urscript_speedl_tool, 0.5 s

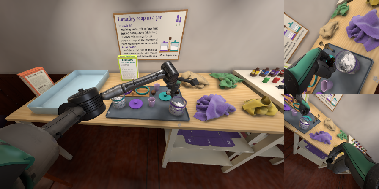R 479 206 113, 0 100 0, 6 0 100, 14, tips 15 29 124, 23 58 126, 6 59 125, -10 43 56, -22 42 51. L 165 380 457, -5 100 3, -56 -1 -83, 0, tips 19 -38 121, 18 -52 122, 6 -46 61, -10 -43 55, -22 -42 51. Base. Head 19 32. Camera 507, -3 63 78, 100 4 0

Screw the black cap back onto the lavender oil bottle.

speedl(in_tool([0.000, 0.000, 0.000, 0.00, 0.00, 0.00]), a=5) # right
rq_move(253) # right
set_thumb([0.000, 0.000, 0.000]) # right
set_index([0.000, 0.000, 0.000]) # right
set_middle([0.000, 0.000, 0.000]) # right
set_ring([0.000, 0.000, 0.000]) # right
set_little([0.000, 0.000, 0.000]) # right
speedl(in_tool([0.022, 0.000, -0.023, 0.00, 1.18, 0.00]), a=5) # left
rq_move(255) # left
set_thumb([0.000, 0.000, 0.000]) # left
set_index([0.000, 0.000, 0.000]) # left
set_middle([0.000, 0.000, 0.000]) # left
set_ring([0.000, 0.000, 0.000]) # left
set_little([0.000, 0.000, 0.000]) # left
set_base([0.000, 0.000, 0.000])
set_head([0.00, 0.00])
